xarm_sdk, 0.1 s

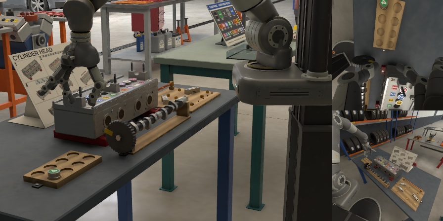R 642 111 196, 5 -2 -100, 95 -32 5, 46, tips 0 -36 176, 30 122 159, 0 33 178, -30 124 157. Base. Camera 327 1646 614, 3 -96 -29, -100 -3 -1
arm.set_servo_cartesian([641.8, 111.5, 195.8, 177.0, 0.3, 71.4])
arm.set_gripper_position(255)
arm.move_thumb(0.0, -35.8, 175.7)
arm.move_index(30.3, 122.4, 159.1)
arm.move_middle(0.0, 33.1, 177.6)
arm.move_ring(-30.3, 124.5, 156.9)
base.move(0.0, 0.0, 0.0)

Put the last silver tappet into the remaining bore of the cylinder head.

arm.set_servo_cartesian([655.2, 165.2, 163.6, 177.2, -0.2, 69.9])
arm.set_gripper_position(253)
arm.move_thumb(0.0, -35.3, 175.6)
arm.move_index(30.3, 125.9, 155.7)
arm.move_middle(0.0, 33.5, 177.5)
arm.move_ring(-30.3, 124.2, 157.2)
